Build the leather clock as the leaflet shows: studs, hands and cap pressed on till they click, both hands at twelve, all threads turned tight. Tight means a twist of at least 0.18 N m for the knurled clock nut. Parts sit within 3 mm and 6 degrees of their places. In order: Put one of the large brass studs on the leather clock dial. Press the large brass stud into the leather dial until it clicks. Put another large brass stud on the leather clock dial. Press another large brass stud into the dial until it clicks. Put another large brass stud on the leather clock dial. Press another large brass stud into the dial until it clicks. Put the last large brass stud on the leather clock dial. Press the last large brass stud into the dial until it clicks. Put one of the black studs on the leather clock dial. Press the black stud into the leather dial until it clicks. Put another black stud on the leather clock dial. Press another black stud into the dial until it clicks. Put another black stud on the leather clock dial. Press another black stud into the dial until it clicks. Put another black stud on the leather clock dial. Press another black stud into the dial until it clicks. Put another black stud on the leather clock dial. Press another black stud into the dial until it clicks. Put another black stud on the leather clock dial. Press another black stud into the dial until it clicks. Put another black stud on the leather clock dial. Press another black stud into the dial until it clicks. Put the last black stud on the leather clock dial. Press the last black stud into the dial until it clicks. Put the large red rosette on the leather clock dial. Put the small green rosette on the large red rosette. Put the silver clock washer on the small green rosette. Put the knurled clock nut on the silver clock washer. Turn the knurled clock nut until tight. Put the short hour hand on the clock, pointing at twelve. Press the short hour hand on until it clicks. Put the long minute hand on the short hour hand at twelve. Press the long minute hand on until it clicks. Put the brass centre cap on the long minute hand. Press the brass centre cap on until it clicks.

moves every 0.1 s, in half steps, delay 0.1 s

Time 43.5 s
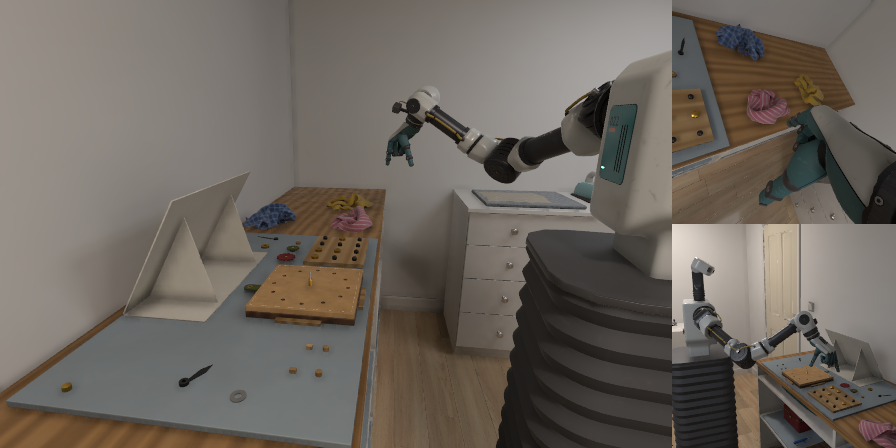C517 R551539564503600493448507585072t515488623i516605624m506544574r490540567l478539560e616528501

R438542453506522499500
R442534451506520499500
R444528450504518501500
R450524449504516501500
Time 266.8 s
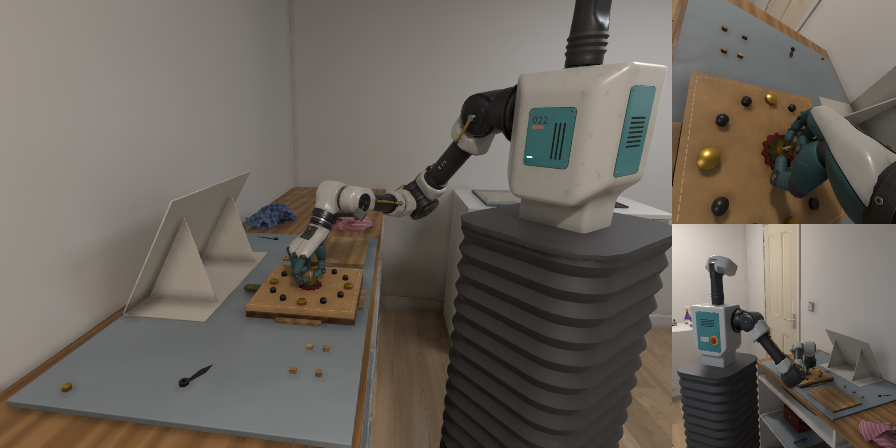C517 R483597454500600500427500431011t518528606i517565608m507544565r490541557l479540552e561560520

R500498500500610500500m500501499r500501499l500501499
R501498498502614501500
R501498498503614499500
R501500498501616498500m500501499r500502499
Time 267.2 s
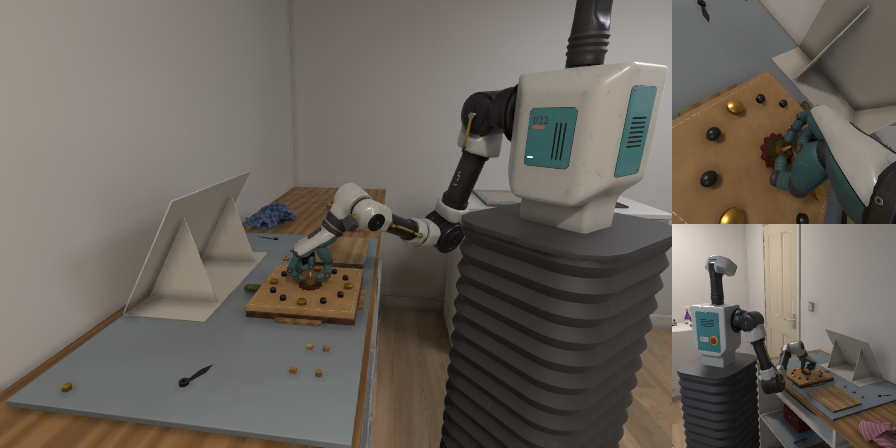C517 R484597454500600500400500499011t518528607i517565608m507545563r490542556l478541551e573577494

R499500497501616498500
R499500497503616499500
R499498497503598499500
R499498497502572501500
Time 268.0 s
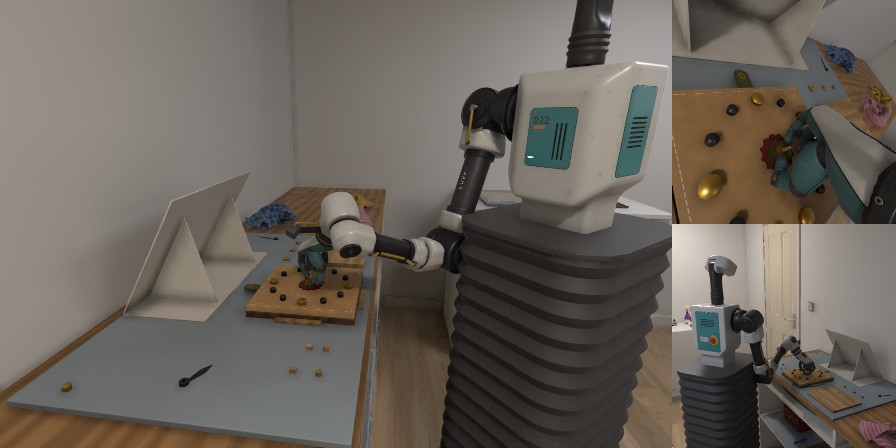C517 R484597454499600500447500585012t517528607i518564608m507545563r490543556l478541551e568578459

Rt501504499i501495498
Rt500501499i500498499
Rt500499500i500501500
Rt500497500i500503500
Rt499495500i499506500
Rt500494500i499506500m500499505r500498504l500500503
Rm500498507l500499503
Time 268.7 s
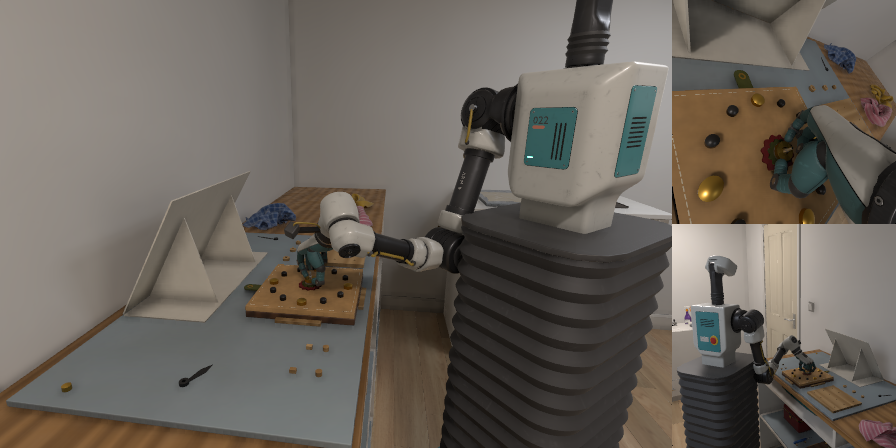C517 R484597454499600500447500585018t516524607i517569608m507545563r490543556l478541551e567578459

Rt501500500m500499508r500498507l501498506
Rm500500506r500500504l500499503
Rm500500505r500500503l500500503
R501494498500496500500r500500502l500500502
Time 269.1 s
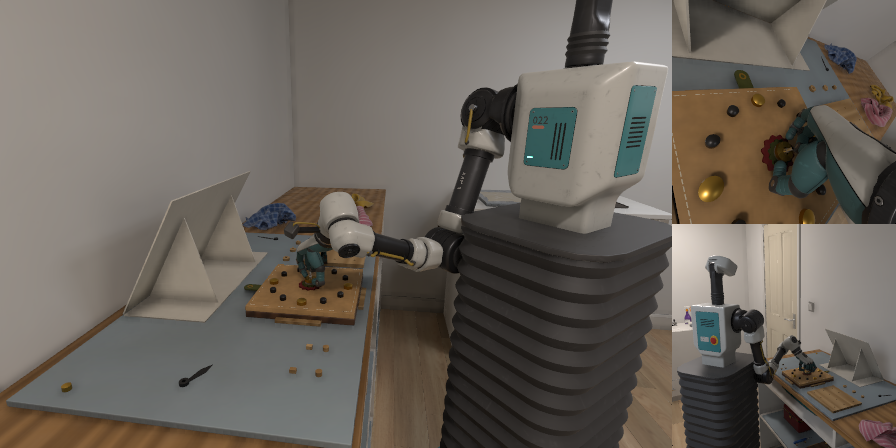C517 R484597454500600500447500585020t516522607i517571608m507544572r490541562l478540556e567578459

R501494498500478500500
R503494499500454500500r500500502l500500502
R502498501500424500500r500500502
R502496501500400500500l501500501
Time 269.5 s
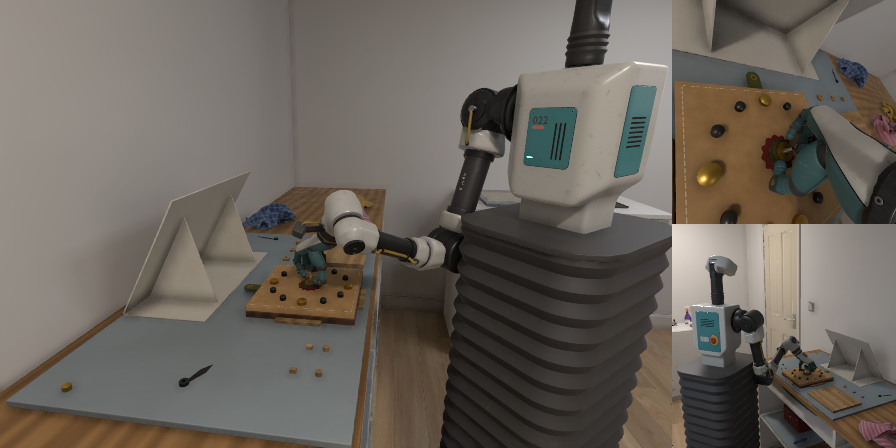C517 R484597454500600500431500572019t517523607i517571608m507544574r490541564l478540558e569579461

R502496501500386500500r500499501
R500496500500382500500
R499496497499384502500
R501496496499388502500
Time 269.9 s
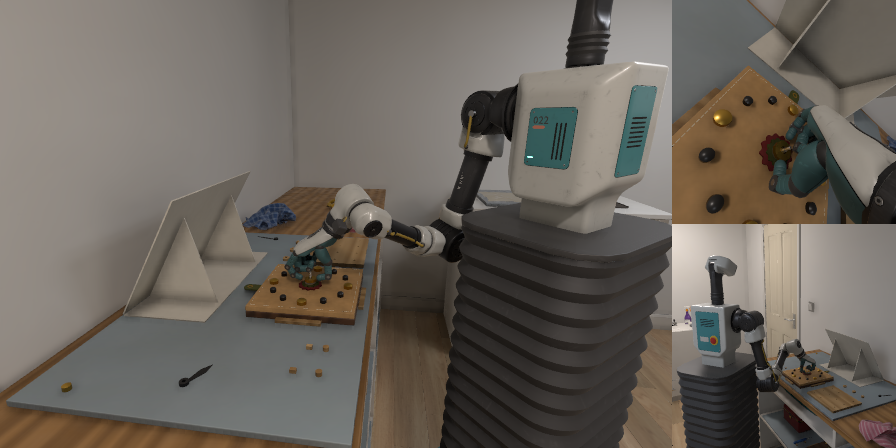C517 R483597454500600501400500505019t517523607i517572608m507544574r490540566l479540559e574579482

R501498496500390500500
R502498497498392499500
R502496497498394499500
R502496497498396499500
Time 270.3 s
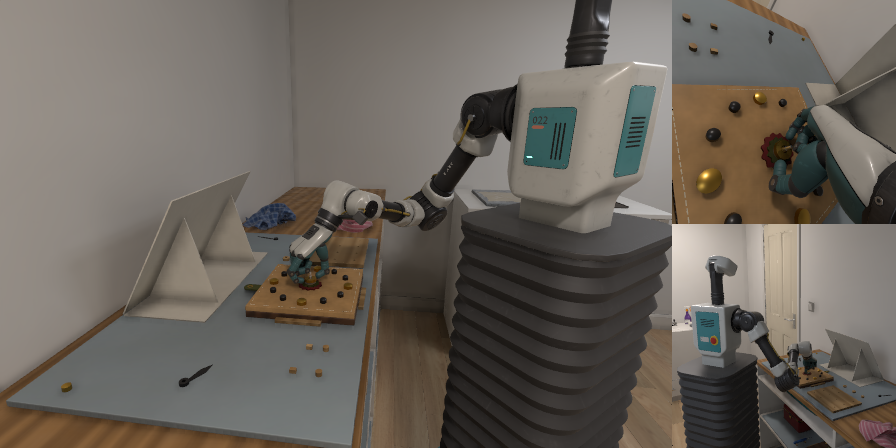C517 R483597454500600501418500443019t517523607i517572608m507544574r490540566l479540559e566567513

R499496494498400499500
R498496496498400499500
R499496497498402499500t501505500i501495500
R499496497498414499500
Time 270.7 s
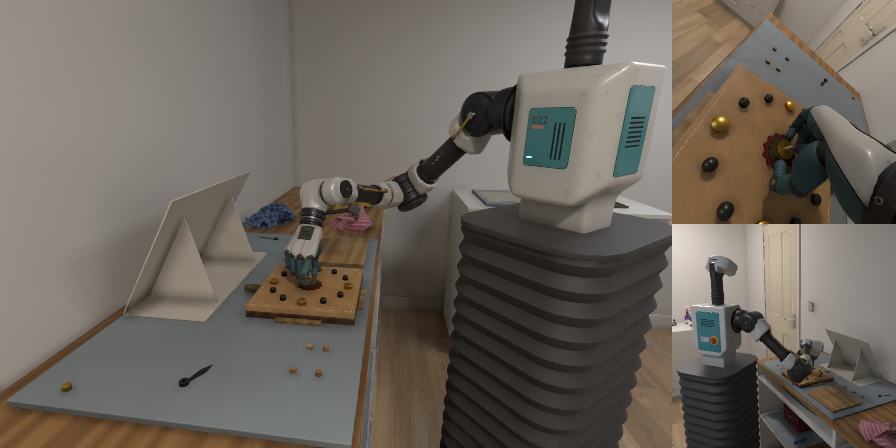C517 R483597454499600501481501402019t517523607i517571608m507544574r490540566l479540559e553554522

R501498496498434499500i501495500
R502500497499464497500i500499500
R503498499501486498500t499498499i500498499
Rt499500498i500496498m500500499r500500499l500500499
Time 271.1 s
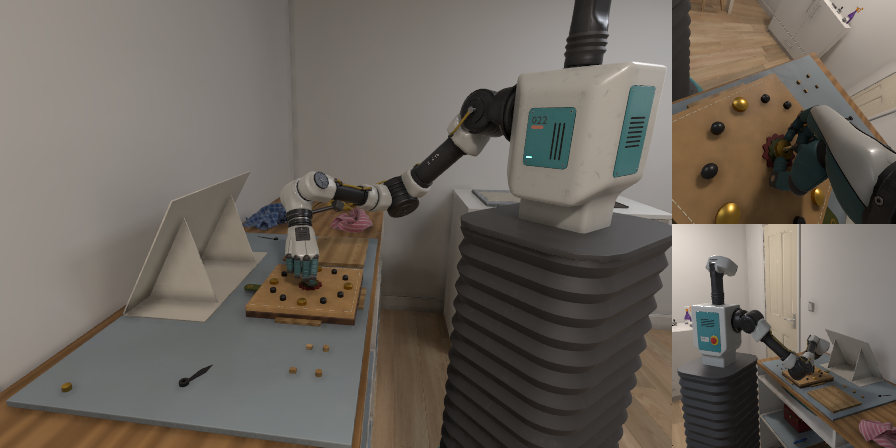C517 R483597453500600500520500402013t518527607i517567608m507544574r490540566l479540559e546556513

R501498498500504500500t500503498i501494497m500500497r500500497l500500497
R500498500500524500500i501494497
R502498501500546500500t500505499i501493498m500500497r500500497
R501496503502572501500t500505499m500500497r500500497l501500498
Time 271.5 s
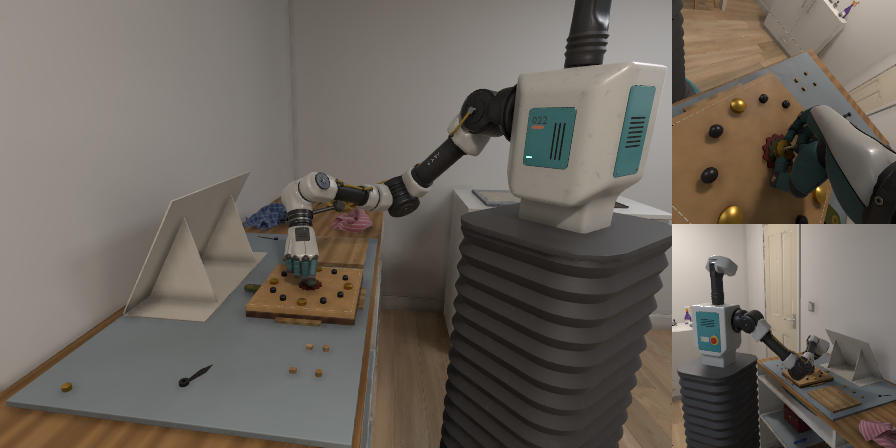C517 R483597453500600500511500401012t517527606i518565607m507544571r490540563l479540557e546556513

R502498501502588501500m500500497l501501498
R502498501499598502500m500500497r500500497l500501498
R503498499499602502500m500500497r500500497l500500498
R503498499499604502500m500500497l500500498
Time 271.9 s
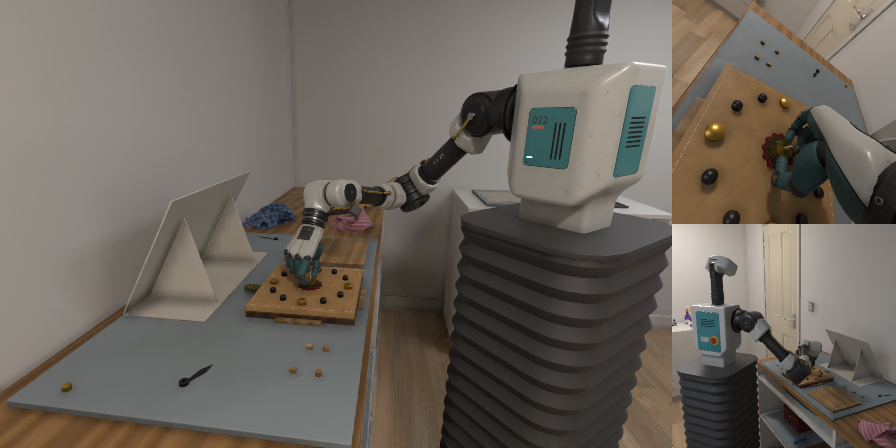C517 R483597454500600500454501411011t517528606i517565608m507544568r491540560l479541554e555555522

R501498498499606502500m500500497r500501498l500501498
R501498498499610502500m500500497l500501498
R501498498502612501500
R501498498502612501500t501504498m500501498r499501499l500501499
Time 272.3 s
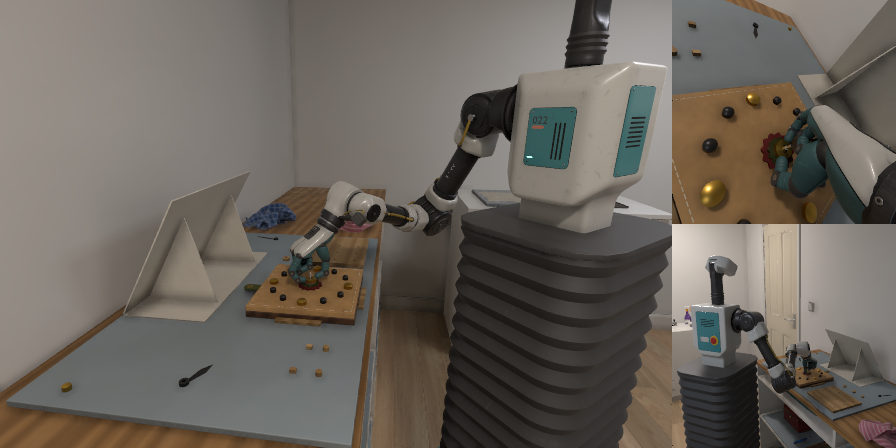C517 R483597454500600499407500463011t517528606i518565608m507544564r491541558l479541552e568569509

R501500498502612501500
R499500497500612500500
R499500497501612498500r500501499
R499500497501612498500
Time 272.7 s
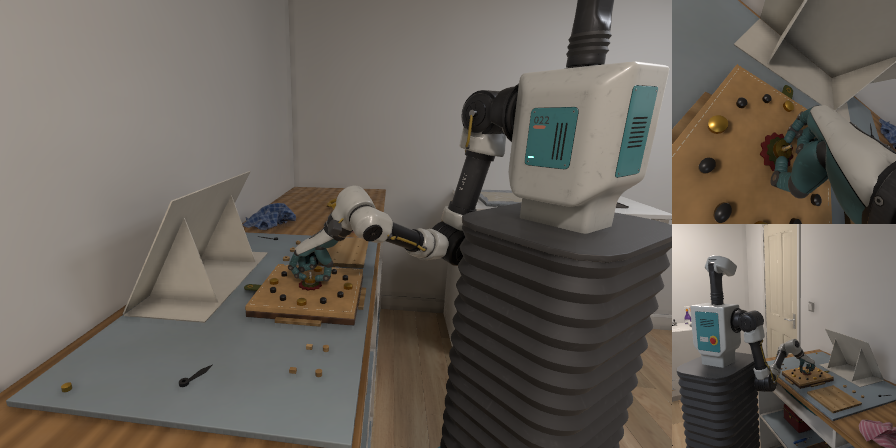C517 R484597454500600499407500536011t517528606i518565608m507545562r490541557l478542551e575580478

R498500496503612499500
R498498496503598499500
R498498496503576499500
R498498499502546501500
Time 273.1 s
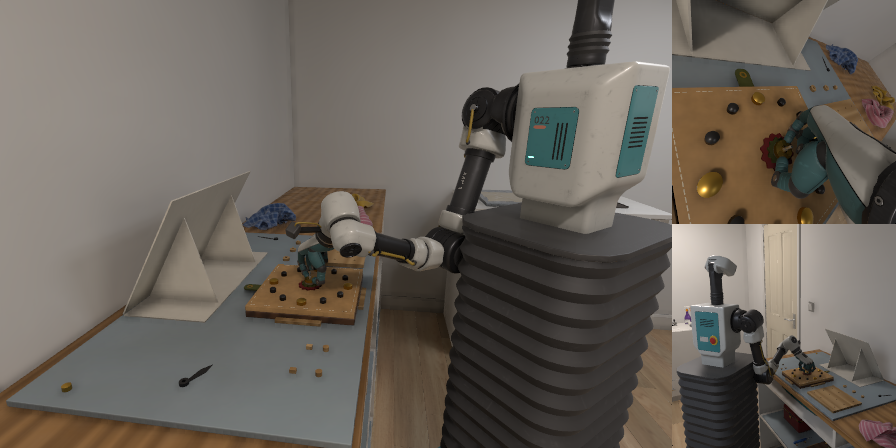C517 R484597454500600500451500587011t516528606i518565608m507545562r490542556l478542551e568578460

R498498499
R498498499500506500500
hold
hold
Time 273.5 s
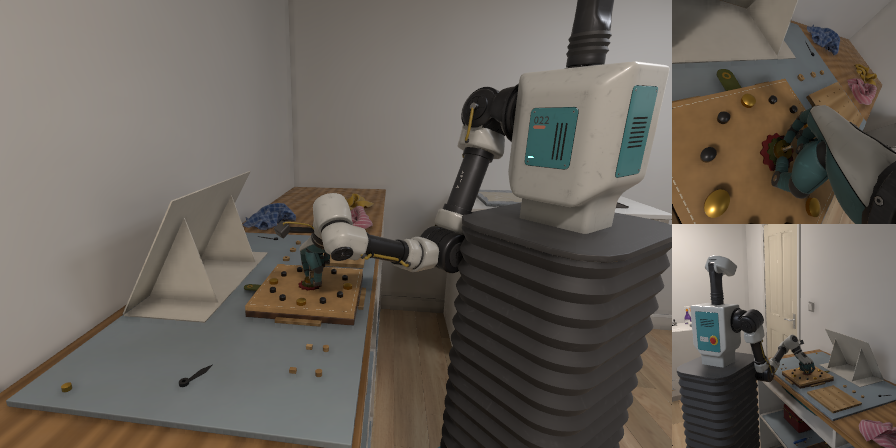C517 R484597454500600500464500593011t516528606i518565608m507545562r490542556l478542551e564576457

Rt502503499i500496499
Rt500501500i500499500
Rt500498500i500502500
Rt500496501i500504500
Rt500495500i500505500
Rt500496500
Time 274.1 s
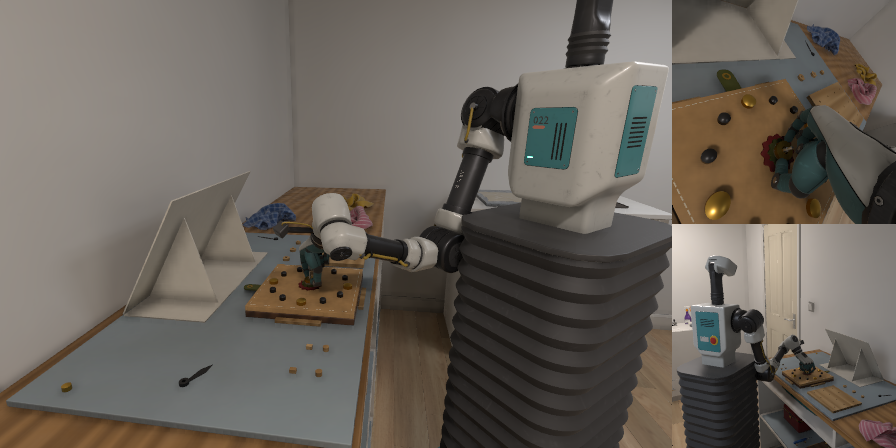C517 R484597454500600500464500593014t515526607i517566608m507545562r490542556l478542551e564576457

Ri499503499m500500501r500500501
Rt500500499m500499505r500498503l500500503
Rt501500500m500498507r500498506l501498505
R503494499m500498508r500499504l501497506
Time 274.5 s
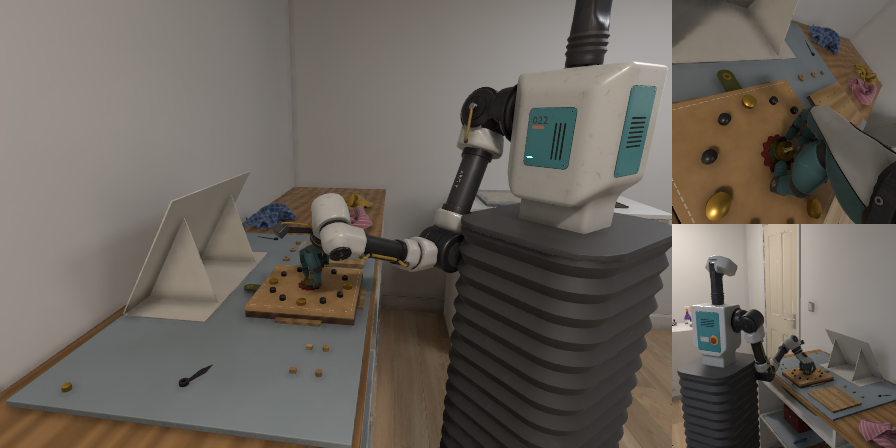C517 R484597454500600500464500593020t515522606i517571607m507544565r490541558l478542553e564576457

R503494499500494500500t501500500m500500506r500500503l500499503
R501494498500476500500m500501505r500500502l500500502
R500496500500450500500r500500502l500500502
R502496501500422500500r500500502l501499503
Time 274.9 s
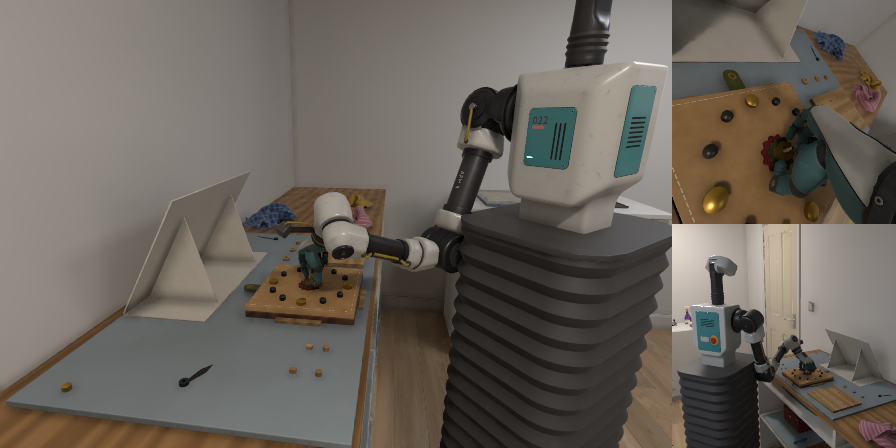C517 R484597454500600500455500589020t516522607i517571607m507543573r490540563l478540557e565577457

R503498502500402500500r500500502
R502496501500394500500r500500502
R500496500499390502500r500500502
R500496500499390502500
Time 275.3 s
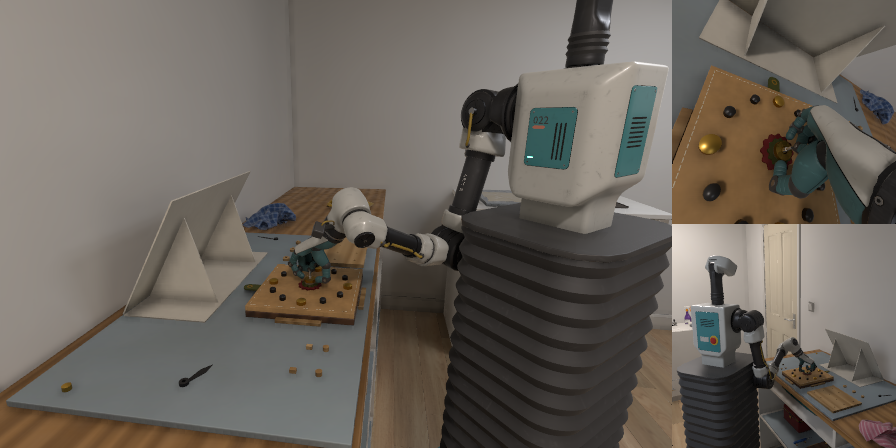C517 R484597454501600500410501543020t516522606i517571607m507544574r490540565l479539560e573580469

R501498498499390502500
R499496497500390500500
R499496497500390500500
R502496497498392499500
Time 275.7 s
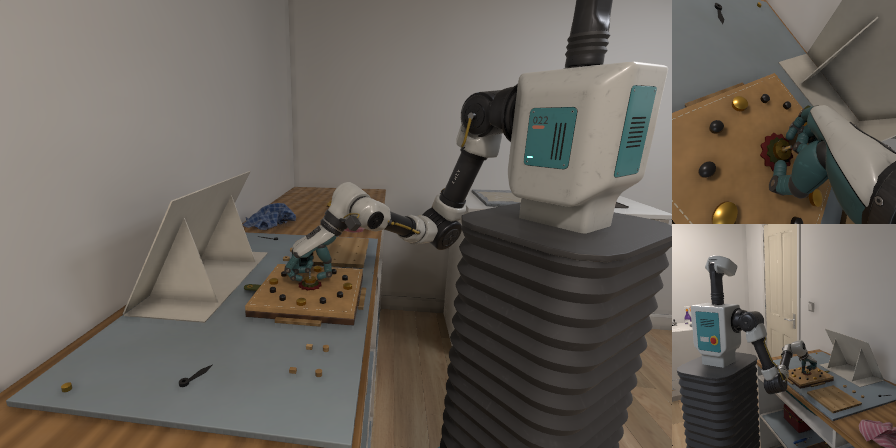C517 R483597454500600501405500470020t516522606i517571607m507544574r490540566l479539560e572576497

R502498497498396499500
R499498497498398499500
R498496496498400499500
R497496498498400499500
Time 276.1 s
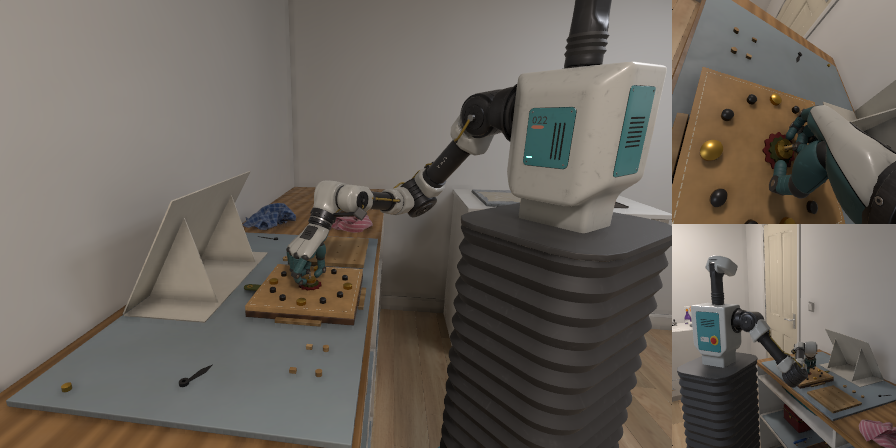C517 R484597454499600501447501415020t516522606i517571607m507544574r490540566l479539560e560558521

R498496499498402499500t501502500i500498501
R499496497498412499500t501505500i500496501
R501498496498428499500i501495500
R501500496501454498500i501495500
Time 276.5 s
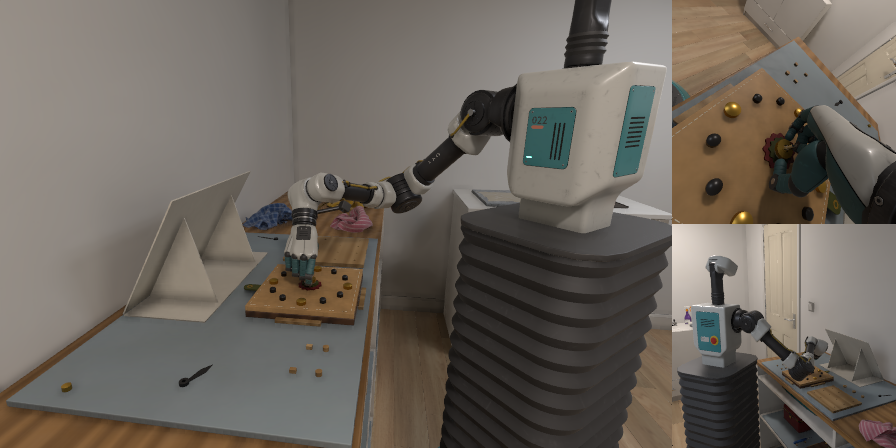C517 R483597454499600500507500400016t517525607i517569608m507544574r490540566l479539560e549555518

R501498498501480498500t500502500i501495500
Rt500501500i499500500
Rt500499499i500499499r500500499l500500499
R502498501500514500500t500502498i501496497m500500497r500500497l500500498
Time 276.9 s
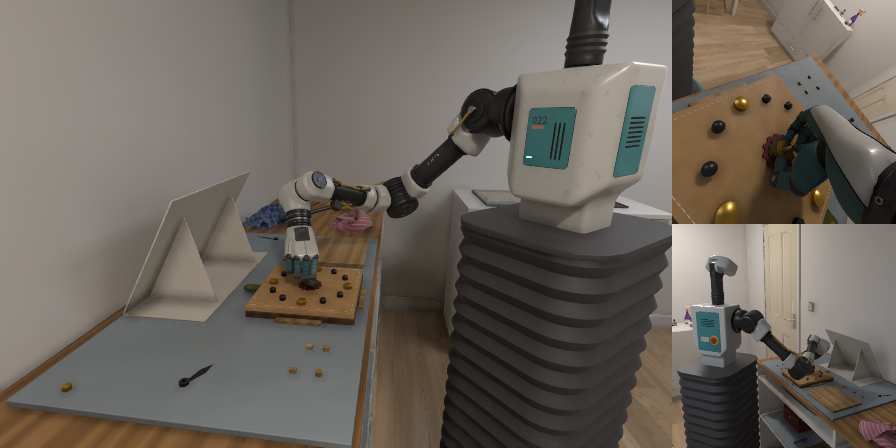C517 R483597453500600500521500402013t517527607i517566608m507544574r490540566l479539560e545557512

R502498501500534500500t500503498i501494497l500500497
R502498501502562501500m500500497r500500497
R501498503502584501500t501504499i501493498m500500497r500500497l501500497
R501498503501598503500m500500497r500500497
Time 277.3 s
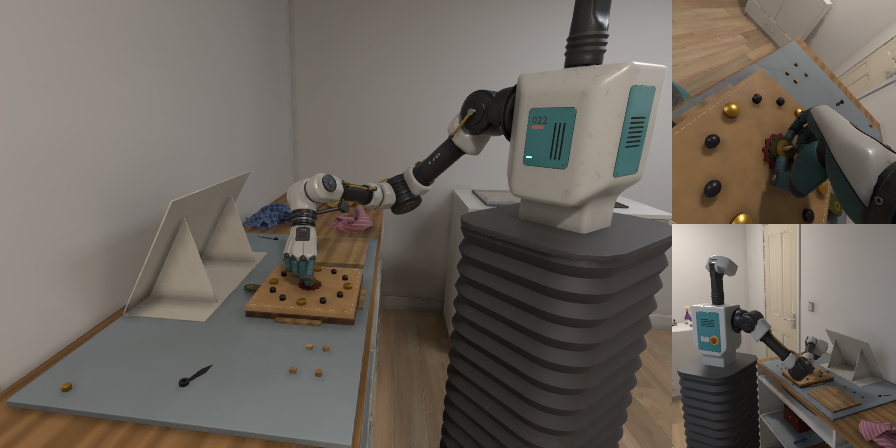C517 R483597453500600500501500400012t517528605i518566607m507544571r490540563l479539557e549555517

R502498501499600502500t500504499m500500497r500500497l501501498
R502498501499604502500m500500497r500500497l500500498
R502498501500606500500m500500497l500500498
R500498500500608500500m500500497r500501497l500500498
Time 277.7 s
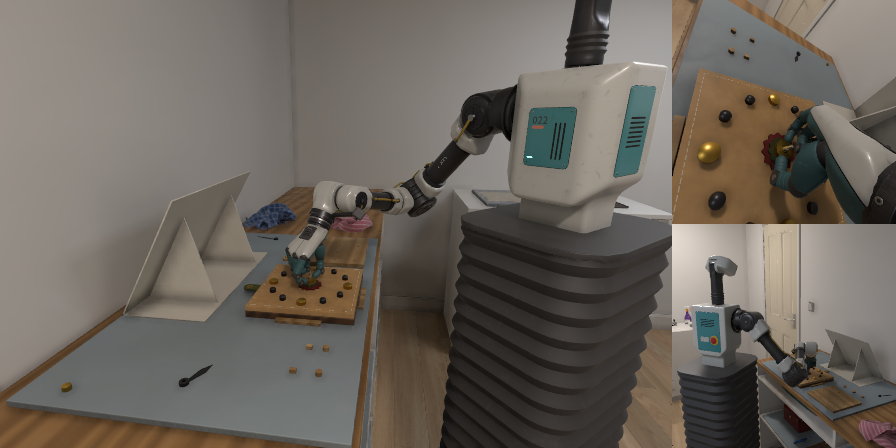C517 R483597454500600500432500426011t518528606i518566608m507544567r490540559l479540554e560558521

R500498500502608501500i501493497m500500497l500501498
R501498498502606501500
R501500498502606501500
R500500500502606501500m500501499r499501499l500501499
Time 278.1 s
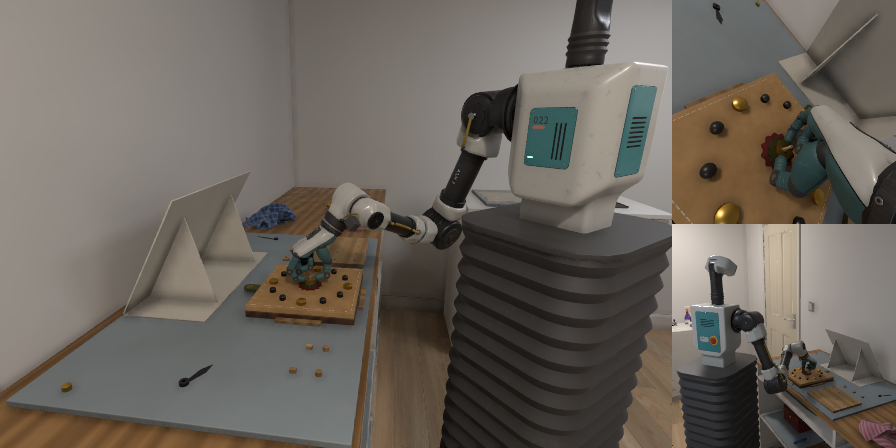C517 R483597454500600500402500481011t518528606i518565608m507544564r491541557l479540552e572576497

R500500500502606501500
R501498498503596499500
R499498497503578499500r500502499
R498498499502552501500
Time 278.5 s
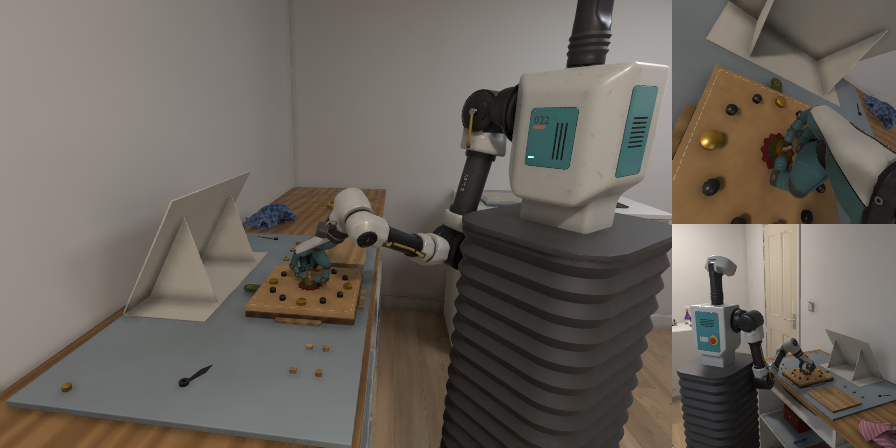C517 R484597454500600500412500548012t518528606i518565608m507545563r490542556l478541551e574580471

R498498499502526501500
R498498499500508500500
hold
hold
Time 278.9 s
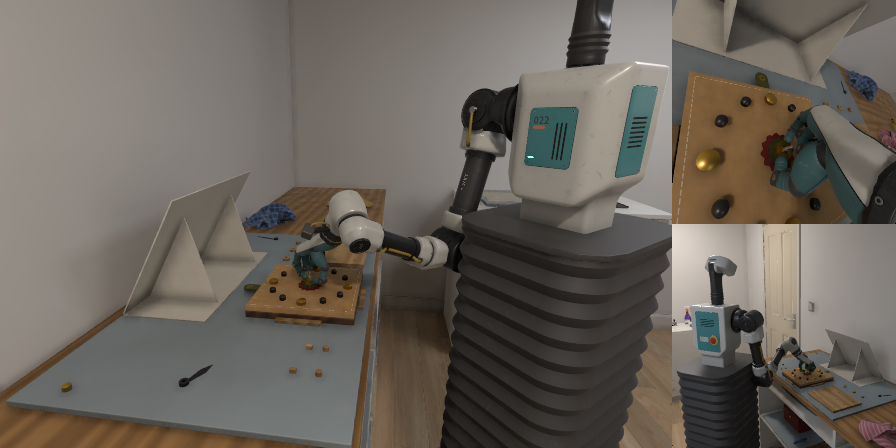C517 R484597454500600500426500567012t517528606i518565608m507545563r490543556l478541551e572579464

Rt500503498i501495498
Rt500501499i500498499
Rt500499500i500501500
Rt500496500i500503500
Rt499495500i499505500
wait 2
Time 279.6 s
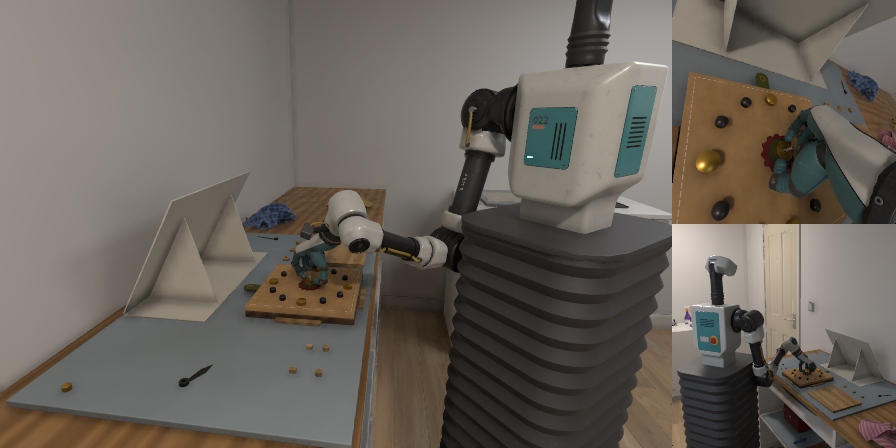C517 R484598454500600500426500567018t517524606i517569608m507545563r490543556l478541551e571579464

Ri500502500m500499505r500499502l501498502
Rm500500506r500498506l500498505
R501496498m500500506r500498505l501498505
R501494498500496500500m500500506r500497504l500499503
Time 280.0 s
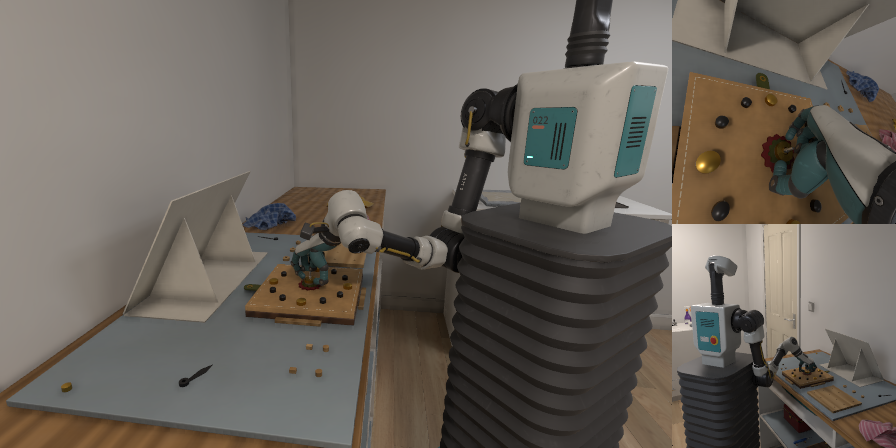C517 R483597454500600500426500567020t516523606i517571608m507544568r490541559l478539554e571579464

R502494501500480500500m500499505r500499505l500500502
R502496501500456500500l500500502
R502496501500428500500
R500496500500406500500m500500501r500500502l501500502
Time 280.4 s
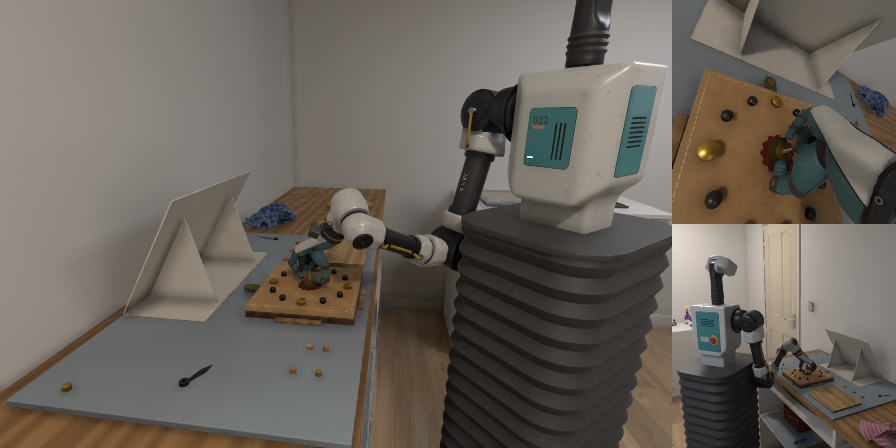C517 R483597454500600500417500556020t516523606i517571608m507543573r490540564l478539557e573580468

R500496500500394500500r500500501
R501498498499390502500l500500502
R501496496499390502500l500500501
R501496496498390499500
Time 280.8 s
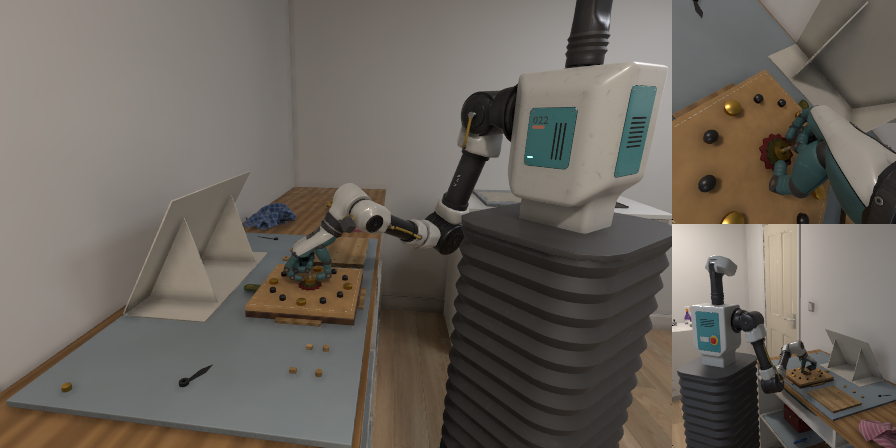C517 R483597454500600501401500483020t516523606i517571608m507543574r490540566l479539559e573577492

R501496496498390499500
R502498497498390499500
R502498497498394499500
R501496496498398499500
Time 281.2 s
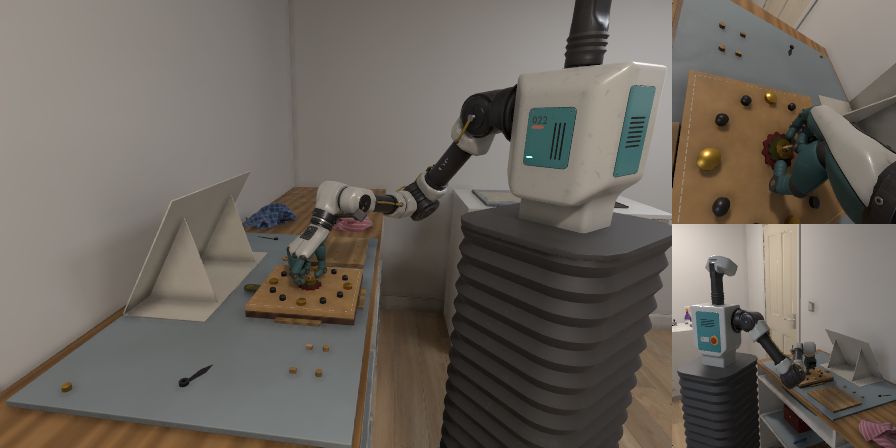C517 R483597454500600501439501421020t516523606i517571608m507543574r490540566l479539560e562561519

R501494496498398499500
R501494496498396499500t501502500i500497500
R499496497498408499500t501505500i501495500
R501500496498426499500i501495500
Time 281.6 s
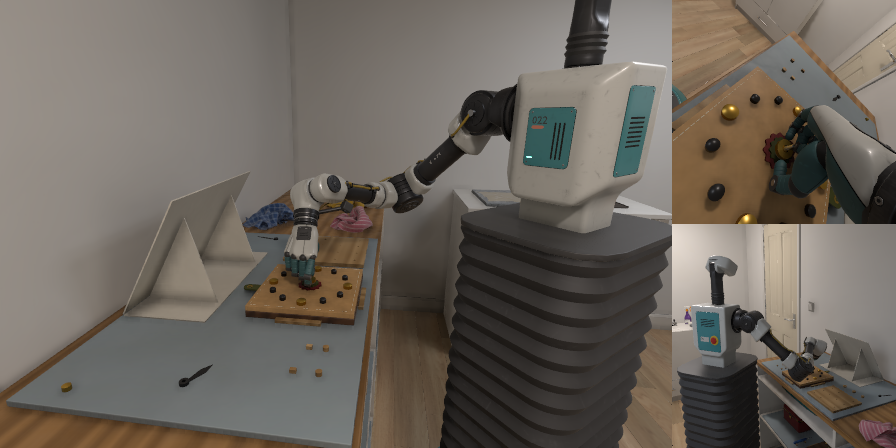C517 R483597454500600501503501400018t517523606i517570608m507543574r490540566l479539560e550555518

R501500498498454499500i500495500
Rt500502500i499500500
Rt500499500i500499500
Ri501497498
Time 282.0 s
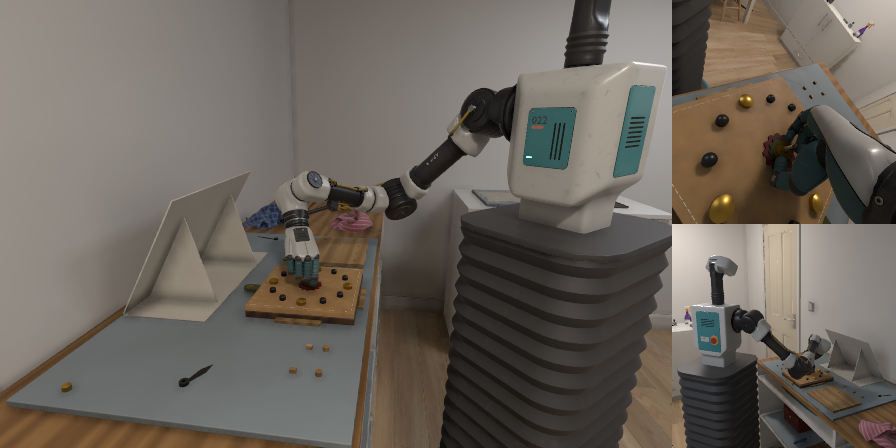C517 R483598453500600499530499405012t517527606i517566608m507543574r490540566l479539560e544557509

R503498499502516501500t500501499i501494498m500500497r500500497l500500498
R501498498502538501500t500504498i501493497l501500497
R502498501502566501500m500500497r500500497
R501496503500588500500t500505499i501493498m500500497r500500497l501501497
